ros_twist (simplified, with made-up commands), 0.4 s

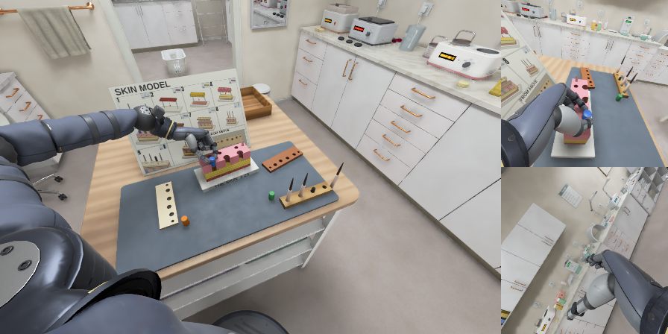R 375 -474 523, 98 -20 0, -20 -97 -11, 96, tips 15 -12 123, 21 106 124, 4 106 125, -13 107 122, -28 104 102. L 482 341 121, -25 -66 -71, -93 36 -1, 6, tips 15 -33 124, 16 -63 125, 7 -45 63, -10 -42 56, -22 -41 51. Base. Head 25 47. Camera 123 33 559, 62 29 -73, 42 -91 0

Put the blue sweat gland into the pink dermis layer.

right_twist: {linear: {x: 0.000, y: 0.000, z: 0.000}, angular: {x: 0.00, y: 0.00, z: 0.00}}
right_gripper: {position: 0.096}
right_thumb: {thumb_x: 0.000, thumb_y: 0.000, thumb_z: 0.000}
right_index: {index_x: 0.000, index_y: 0.000, index_z: 0.000}
right_middle: {middle_x: 0.000, middle_y: 0.000, middle_z: 0.000}
right_ring: {ring_x: 0.000, ring_y: 0.000, ring_z: 0.000}
right_little: {little_x: 0.000, little_y: 0.000, little_z: 0.000}
left_twist: {linear: {x: 0.000, y: 0.000, z: -0.004}, angular: {x: 0.00, y: 0.00, z: 0.00}}
left_gripper: {position: 0.000}
left_thumb: {thumb_x: 0.002, thumb_y: 0.005, thumb_z: 0.002}
left_index: {index_x: -0.001, index_y: -0.003, index_z: 0.000}
left_middle: {middle_x: 0.000, middle_y: 0.000, middle_z: 0.000}
left_ring: {ring_x: 0.000, ring_y: 0.000, ring_z: 0.000}
left_little: {little_x: 0.000, little_y: 0.000, little_z: 0.000}
cmd_vel: {linear: {x: 0.000, y: 0.000}, angular: {z: 0.000}}
head: {pan: 0.00, tilt: 0.00}
